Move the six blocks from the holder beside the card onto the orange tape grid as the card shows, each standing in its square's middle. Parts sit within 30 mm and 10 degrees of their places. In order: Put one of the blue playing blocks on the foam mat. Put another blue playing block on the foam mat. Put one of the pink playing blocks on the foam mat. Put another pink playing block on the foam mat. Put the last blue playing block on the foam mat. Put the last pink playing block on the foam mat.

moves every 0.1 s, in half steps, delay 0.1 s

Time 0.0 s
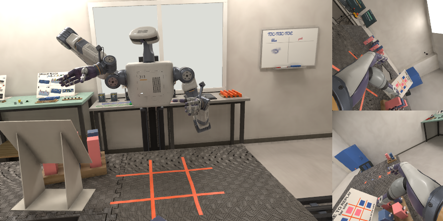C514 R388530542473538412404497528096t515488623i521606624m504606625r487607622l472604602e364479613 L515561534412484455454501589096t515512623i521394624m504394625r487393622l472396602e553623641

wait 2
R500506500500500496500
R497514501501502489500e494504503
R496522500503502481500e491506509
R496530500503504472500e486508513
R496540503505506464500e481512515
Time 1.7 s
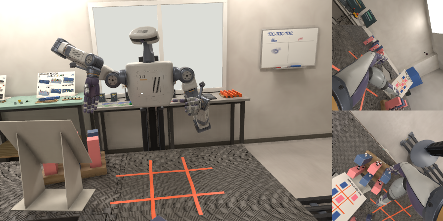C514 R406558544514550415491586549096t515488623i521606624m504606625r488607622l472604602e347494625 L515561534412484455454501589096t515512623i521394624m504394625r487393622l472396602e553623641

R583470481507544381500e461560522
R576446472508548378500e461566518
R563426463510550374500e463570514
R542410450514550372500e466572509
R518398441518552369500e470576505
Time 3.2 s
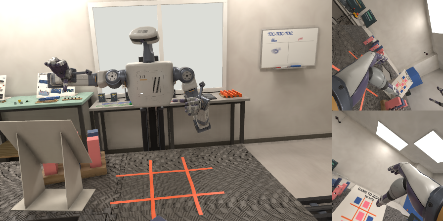C514 R387525503518544412483413453096t515488623i521606624m504606625r488607622l472604602e332542622 L515561534412484455454501589096t515512623i521394624m504394625r487393622l472396602e553623641

R437590469538540420500e508546468
R450594478539538428500e507540470
R466596487538534437500e510538469
R478592495536532445500e512538468
R488586501535528455500e511528472
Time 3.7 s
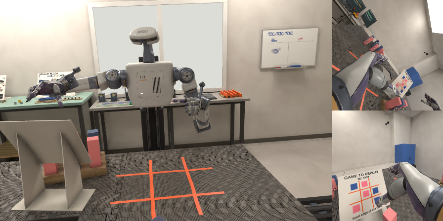C514 R376548499524557422426459447096t515488623i521606624m504606625r488607622l472604602e334551615 L515561534412484455454501589096t515512623i521394624m504394625r487393622l472396602e553623641

R496578507531524462500e511524474
R502566510529522468500e510524476
R504556509525518475500e510518478
R504544509521514482500
R505532507516510488500
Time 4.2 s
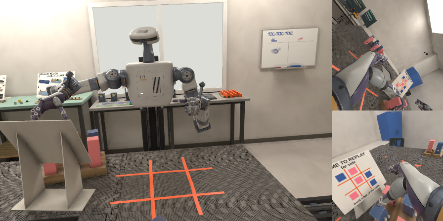C514 R376565501527567431411492456096t515488623i521606624m504606625r488607622l472604602e336556609 L515561534412484455454501589096t515512623i521394624m504394625r487393622l472396602e553624640

R503522506511506492500
hold
hold
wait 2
Re507518495
R503500499e514542491
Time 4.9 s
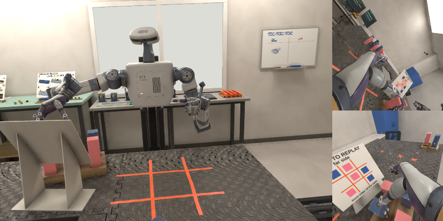C514 R377568502528569434409497458096t515488623i521606624m504606625r488607622l472604602e337558608 L515561534412484455454501589096t515512623i521394624m504394625r487393622l472396602e553624640

Re519558490
Re524566488
Re534576484
R498500499e539578482
Re547580480
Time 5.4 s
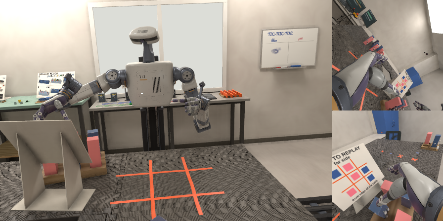C514 R377568502528570434409497458096t515488623i521606624m504606625r488607622l472604602e344575605 L515561534412484455454501589096t515512623i521394624m504394625r487393622l472396602e553623641

Re556582475
Re564580473
R500500500500502500500e571576472
Re577568471
Re579562470
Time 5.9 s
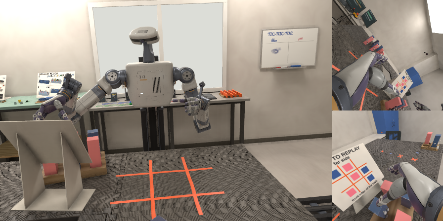C514 R377568502528570434409497458096t515488623i521606624m504606625r488607622l472604602e360594598 L515561534412484455454501589096t515512623i521394624m504394625r487393622l472396602e553623641

R500500500e582554469
Re562538477
hold
hold
hold
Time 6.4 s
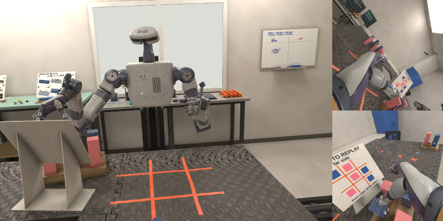C514 R377568502528570434409497458096t515488623i521606624m504606625r488607622l472604602e372601594 L515561534412484455454501589096t515512623i521394624m504394625r487393622l472396602e553623641

R492504511502504501500t500510501i500490501m500489500r500489500l500492504
R482510522506506501500t500512501i500488501m500488500r500488500l500491505
R471516537511510501500t500507501i500494500m500490500r500490500
R462520546512514502500t500502500i500499500m500500499l500499501
R461520547514514503500t500509501i500495501m500498500l500499501
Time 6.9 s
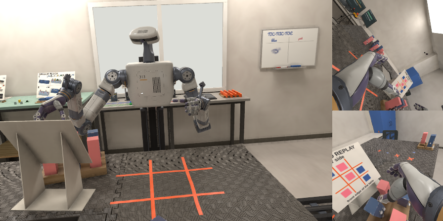C514 R373570507524573436407499463082t515498624i521595625m504594625r488595622l472596607e370602597 L515561534412484455454501589096t515512623i521394624m504394625r487393622l472396602e553623641

R467518541512512502500t500502500i500498500
R474514532511510501500t500509501i500495501m500495501
R484508521506506501500t500497499i500501499m500499500
R492504511504504500500m500501500
hold
